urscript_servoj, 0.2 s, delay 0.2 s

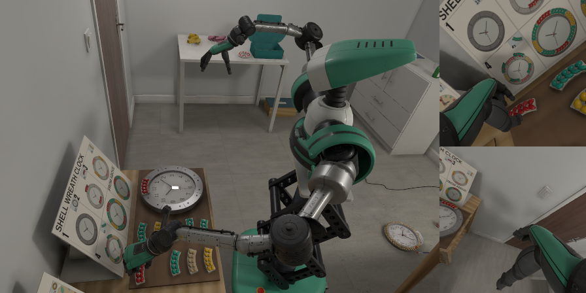R joints 4 115 22 116 101 -67 37, 441 -309 410, 0 0 -100, 100 0 0, 96, tips 15 -12 123, 21 106 124, 4 106 125, -13 107 122, -28 104 102. L joints 69 62 -86 77 59 -39 40, 586 417 45, 0 0 -100, -98 -18 0, 20, tips 16 -22 124, 15 -71 125, 7 -43 75, -10 -41 66, -21 -39 60. Torso joints 314. Base. Camera 369 909 955, 1 -79 -62, -99 -9 10
servoj([0.0627, 2.0043, 0.3903, 2.0320, 1.7682, -1.1639, 0.6374]) # right
rq_move(0) # right
set_thumb([0.015, -0.012, 0.123]) # right
set_index([0.021, 0.106, 0.124]) # right
set_middle([0.004, 0.106, 0.125]) # right
set_ring([-0.013, 0.107, 0.122]) # right
set_little([-0.028, 0.104, 0.102]) # right
servoj([1.2128, 1.0877, -1.5008, 1.3379, 1.0353, -0.6828, 0.6918]) # left
rq_move(202) # left
set_thumb([0.016, -0.022, 0.124]) # left
set_index([0.015, -0.071, 0.125]) # left
set_middle([0.007, -0.043, 0.075]) # left
set_ring([-0.010, -0.041, 0.066]) # left
set_little([-0.021, -0.039, 0.060]) # left
set_torso([0.314])
set_base([0.000, 0.000, 0.0000])

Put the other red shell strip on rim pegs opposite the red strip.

servoj([0.0617, 2.0047, 0.3901, 2.0319, 1.7678, -1.1628, 0.6377]) # right
servoj([1.2061, 1.0848, -1.5020, 1.3362, 1.0270, -0.6771, 0.7002]) # left
set_thumb([0.015, -0.022, 0.124]) # left
set_ring([-0.010, -0.040, 0.066]) # left
set_base([0.000, 0.000, 0.0002])
